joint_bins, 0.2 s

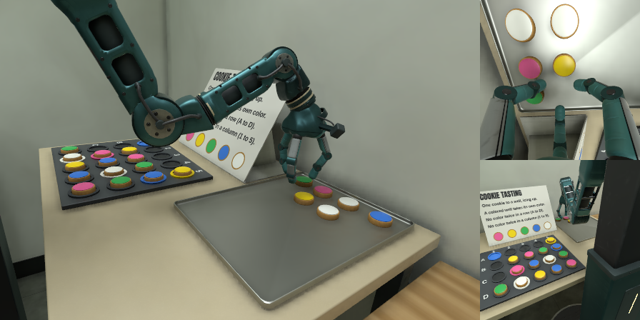R joints 10 19 102 -12 -83 -165, 522 -98 58, -1 0 -100, -88 47 1, 53, tips 0 -35 153, 30 17 152, -30 17 153. Torso joints 710. Base. Camera 91 -558 296, 48 81 -33, 87 -49 5

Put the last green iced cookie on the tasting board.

120 141 104 131 141 124 90 128 128 128 128 128 128 128 128 128 128 128 128 128
